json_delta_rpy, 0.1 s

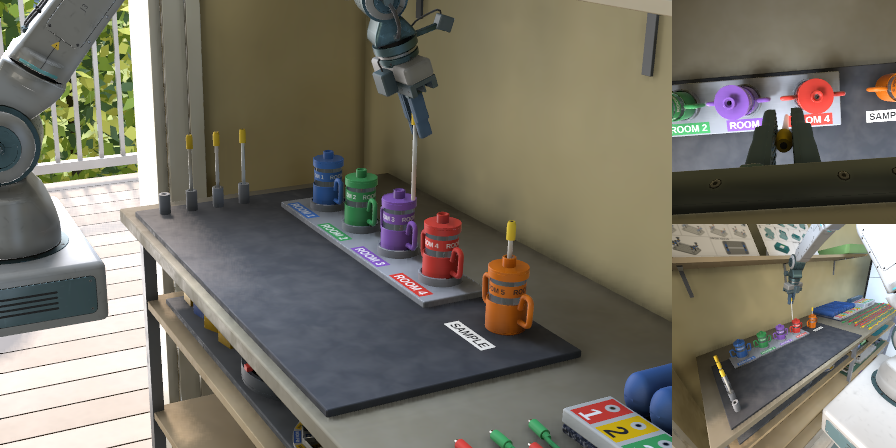R 683 -108 266, 34 0 -94, 2 -100 0, 12. Base. Camera -119 -1502 656, 40 86 -33, 91 -42 0

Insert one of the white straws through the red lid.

{"arm": {"position": {"x": 6.6, "y": -13.3, "z": -0.2}, "grip": 0.09}}
